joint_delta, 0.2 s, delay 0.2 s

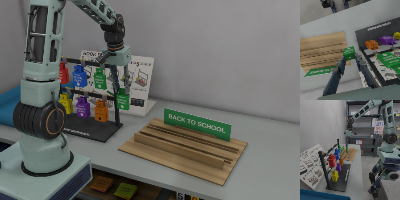R joints -1 13 2 111 -1 46 3, 504 28 253, 18 1 -98, -2 100 0, 34. Torso joints 428. Base. Camera -540 -628 780, 81 41 -43, 45 -89 -1

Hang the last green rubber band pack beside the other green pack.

R412451539504470549630492 B500500500
